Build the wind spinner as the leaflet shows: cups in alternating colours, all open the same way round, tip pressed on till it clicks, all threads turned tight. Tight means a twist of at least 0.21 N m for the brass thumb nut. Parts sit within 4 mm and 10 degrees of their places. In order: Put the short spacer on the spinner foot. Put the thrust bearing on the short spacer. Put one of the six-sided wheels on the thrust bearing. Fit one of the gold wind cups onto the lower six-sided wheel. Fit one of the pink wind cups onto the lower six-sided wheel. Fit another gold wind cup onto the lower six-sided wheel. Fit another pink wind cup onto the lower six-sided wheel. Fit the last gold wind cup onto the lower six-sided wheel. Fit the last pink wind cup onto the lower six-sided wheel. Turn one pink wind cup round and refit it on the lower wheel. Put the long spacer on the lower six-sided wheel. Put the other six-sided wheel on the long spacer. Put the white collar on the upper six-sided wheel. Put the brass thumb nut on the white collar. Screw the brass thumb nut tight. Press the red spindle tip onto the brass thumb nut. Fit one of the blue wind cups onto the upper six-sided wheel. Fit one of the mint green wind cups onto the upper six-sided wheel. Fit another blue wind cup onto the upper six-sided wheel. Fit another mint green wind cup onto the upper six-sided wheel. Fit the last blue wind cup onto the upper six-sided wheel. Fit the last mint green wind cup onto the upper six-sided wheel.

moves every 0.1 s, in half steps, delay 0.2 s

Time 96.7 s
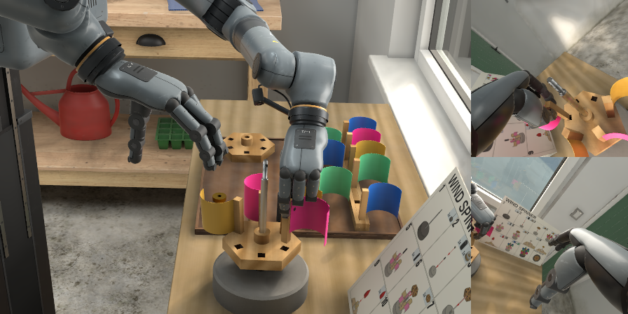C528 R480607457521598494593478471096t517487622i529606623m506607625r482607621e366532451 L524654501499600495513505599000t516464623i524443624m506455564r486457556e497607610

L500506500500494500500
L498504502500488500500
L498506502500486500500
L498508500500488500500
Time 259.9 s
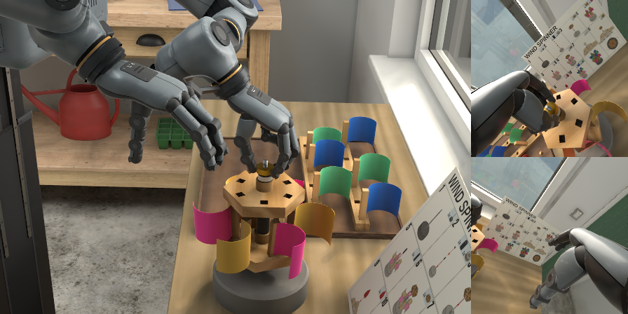C528 R480607457521598494593478471096t517487622i529606623m506607625r482607621e366532451 L513638507503600500403503522022t517475623i525436625m506437624r487460560e497606603

L498500502500510500500m500515493
L498500502500524500500t505467487i498522492m500517493r500499499
L498500502500536500500r500499499
L498500502500544500500r500499499
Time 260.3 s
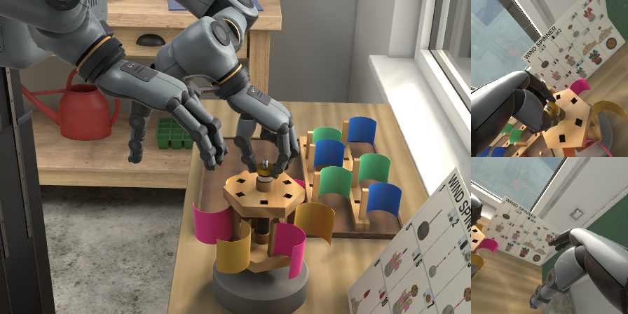C528 R480607457521598494593478471096t517487622i529606623m506607625r482607621e366532451 L513638507503600500403503525020t516473623i525436625m506438624r487459558e497605604

L498500502500548500500
L498500502498550502500e513478543
L498500502498546502500
L498500502500538500500
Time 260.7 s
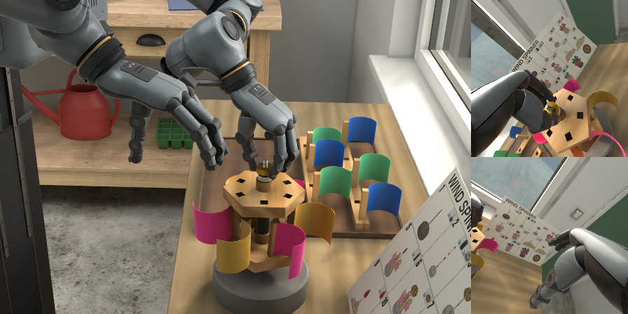C528 R480607457521598494593478471096t517487622i529606623m506607625r482607621e366532451 L513638507503600499416503554020t517473623i525436625m506438624r486458557e500603612

L498500502500524500500
hold
hold
L498500500500508500500
